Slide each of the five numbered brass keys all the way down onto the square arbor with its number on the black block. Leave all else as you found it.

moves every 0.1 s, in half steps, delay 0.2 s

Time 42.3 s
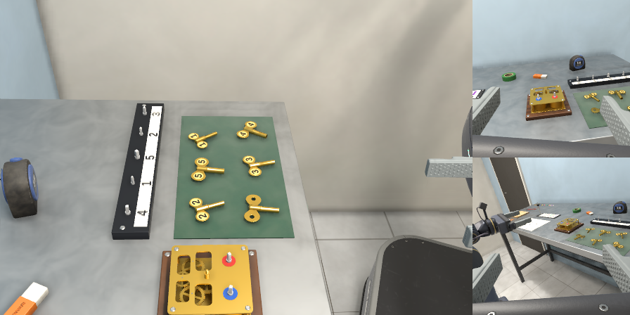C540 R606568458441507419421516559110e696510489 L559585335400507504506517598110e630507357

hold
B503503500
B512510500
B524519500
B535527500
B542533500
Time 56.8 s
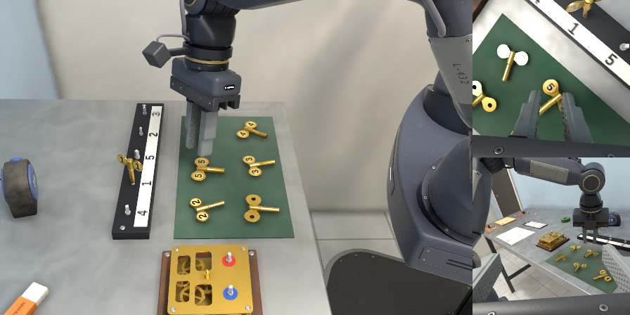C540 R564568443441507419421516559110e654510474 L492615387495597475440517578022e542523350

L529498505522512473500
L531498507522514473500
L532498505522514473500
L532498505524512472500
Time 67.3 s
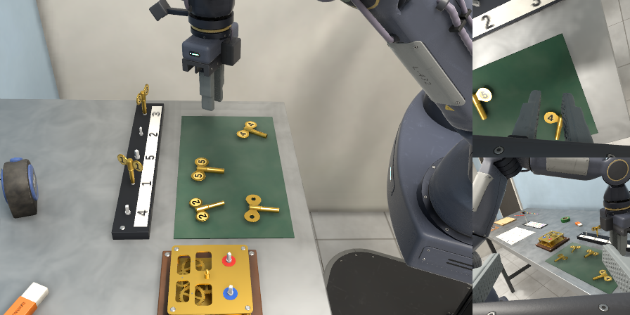C540 R564568443441507419421516559110e654510474 L496614418506600494541503591022e533530359

L536500495487502467500
L538502493487502467500
L541504494487502470500
L536506495489502476500
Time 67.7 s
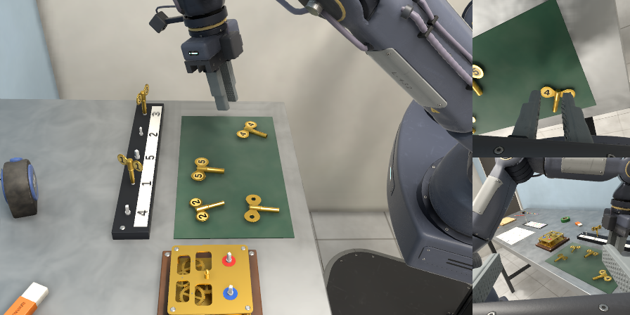C540 R564568443441507419421516559110e654510474 L503614418529594484544501590022e528536364

L532508495491502482500
L519506495
L509502498499500496500
hold
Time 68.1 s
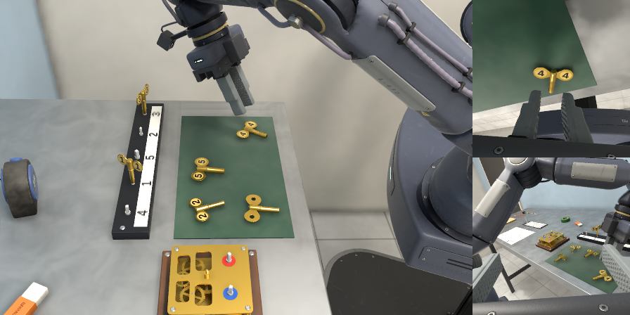C540 R564568443441507419421516559110e654510474 L510615417545586476546501589022e524541368

hold
L511514494
L519528488
L522536486
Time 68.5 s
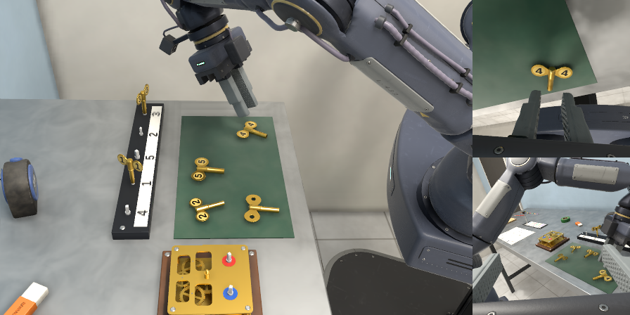C540 R564568443441507419421516559110e654510474 L511616417547585476546500589022e524541368

L520534487
L518528491
L512518493
L508510497
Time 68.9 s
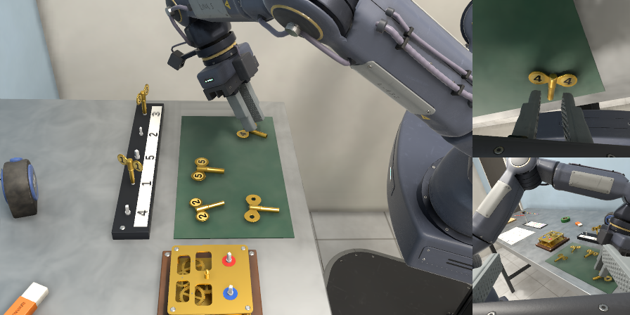C540 R564568443441507419421516559110e654510474 L515623414547585476546500589022e523542366

hold
hold
L502498499500500500478
hold
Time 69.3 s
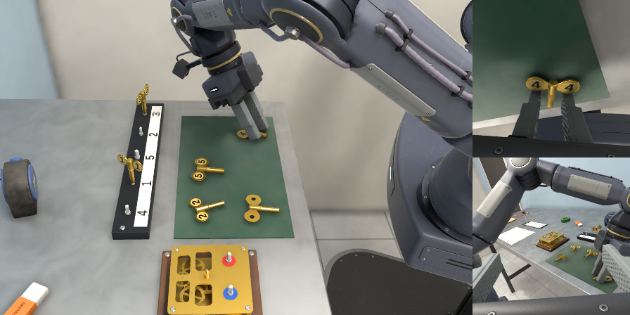C540 R564568443441507419421516559110e654510474 L517626414547585476546500589022e523542366

hold
hold
hold
hold
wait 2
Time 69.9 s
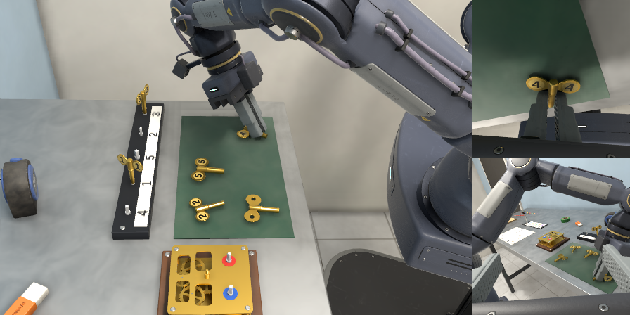C540 R564568443441507419421516559110e654510474 L517625413547585476546500589007e523542366

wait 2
L499476496501498507500
L493454491501496514500
L480448478503492523500
L469458463504490528500
L463470455503488533500
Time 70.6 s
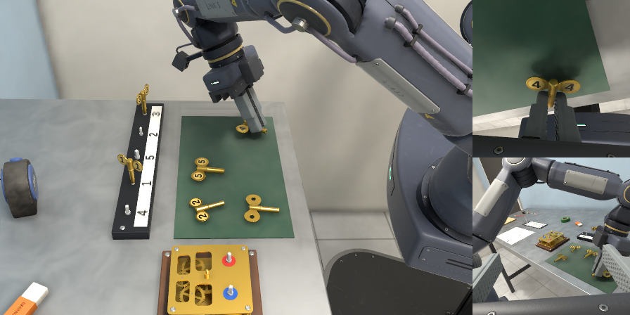C540 R564568443441507419421516559110e654510474 L516621413543587477544502590007e526538364

L461482457504488535500
L461486459504488535500
L463488458504488538500
L468490462503488536500
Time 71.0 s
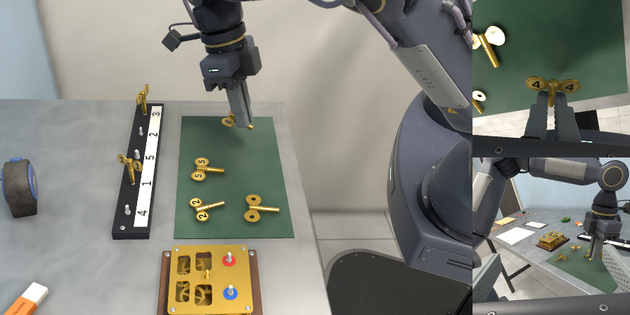C540 R564568443441507419421516559110e654510474 L508615405524595482536509593007e535529355

L468490462504488535500
L466490463504488535500
L467492465504488535500
L469492466504486538500
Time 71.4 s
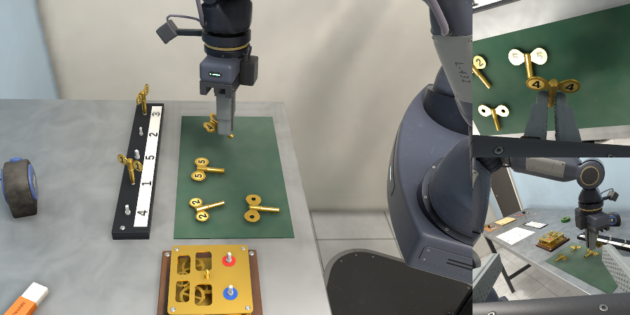C540 R564568443441507419421516559110e654510474 L501613396500599486524514596007e544522348

L470492465504486538500
L470492465503488536500
L470492465504488535500
L469492466504488535500
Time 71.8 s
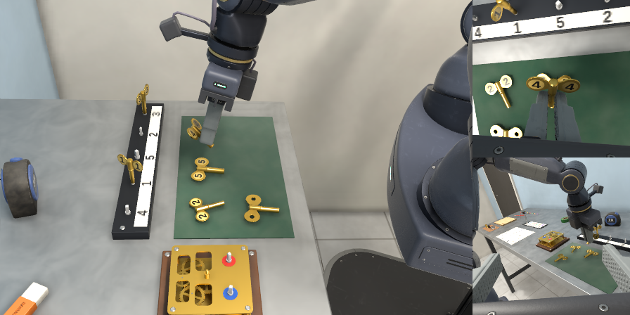C540 R564568443441507419421516559110e654510474 L493611389475596487511516598007e553517344

L469492463503488536500
L469492463503488536500
L466492463504488535500
L465492461504488535500
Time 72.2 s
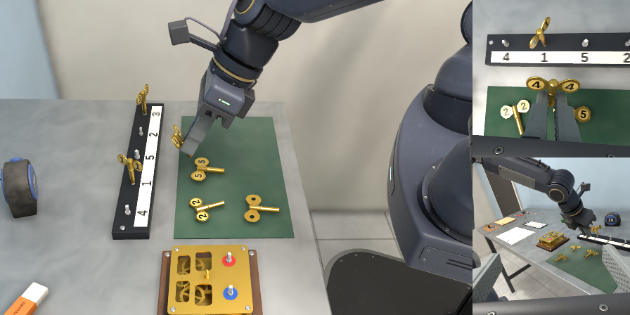C540 R564568443441507419421516559110e654510474 L486610381453587486498514599007e559514343

L463494458503486536500
L460494455504486538500
L459496453504488535500
L459504453503488533500
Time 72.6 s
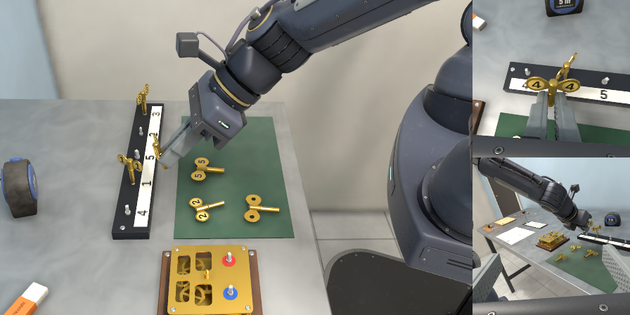C540 R564568443441507419421516559110e654510474 L479609373434573483486510599007e560514343

L461514457503490530500
L474524472503494520500
L487528487501498512500e462526494
L498518497
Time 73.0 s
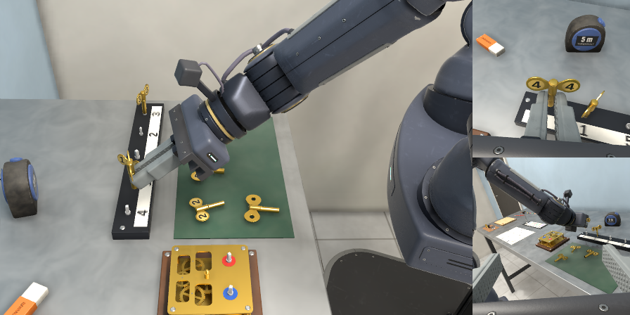C540 R564568443441507419421516559110e654510474 L470610364420556479476502597007e554517342

L502506499
hold
hold
hold
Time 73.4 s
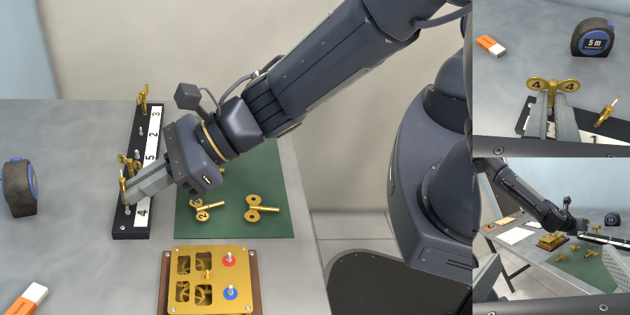C540 R564568443441507419421516559110e654510474 L468615362418552478475501597007e549521341

L504500499502502499500
L504504499502504499500
L504508499
L503510500
L502508499
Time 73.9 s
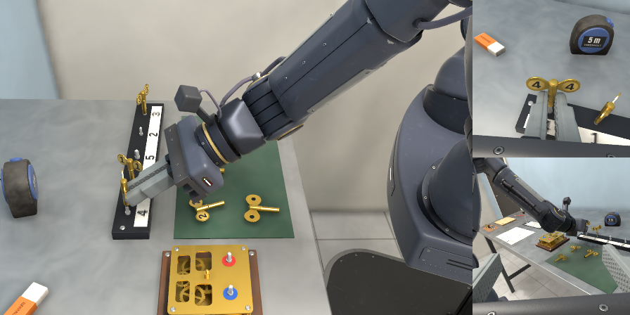C540 R564568443441507419421516559110e654510474 L468615362418553480477500597007e549521341

L502510499
L502512499
L502512499
L503508500
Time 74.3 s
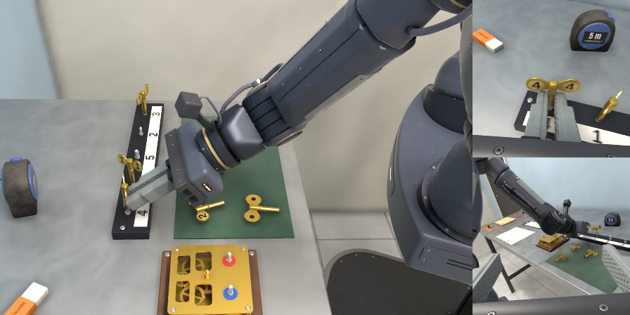C540 R564568443441507419421516559110e654510474 L468618362417553480477500597007e547522341

hold
hold
hold
L503500500500500500515
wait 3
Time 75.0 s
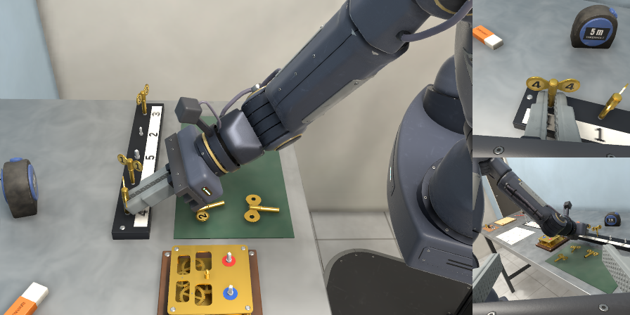C540 R564568443441507419421516559110e654510474 L468619362417553480477500597007e545523341

hold
L502496499
hold
hold
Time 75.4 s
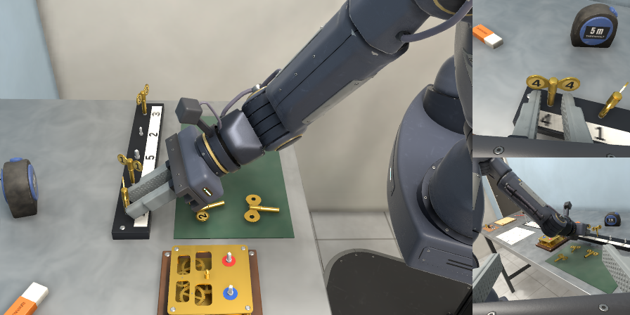C540 R564568443441507419421516559110e654510474 L468619362418553480477500597022e545523341

hold
L518488504501500494500
L533478510501502489500
L537472515501504479500
L532478515501504469500
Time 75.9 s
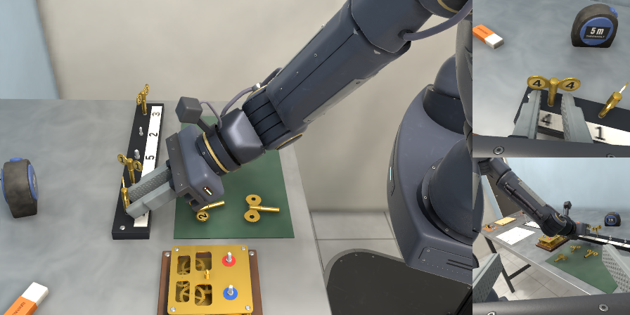C540 R564568443441507419421516559110e654510474 L470619362418554480477501597022e547522341

L523482520502506463500
L520484525503508462500
L516488528505508461500
L517492525504506459500
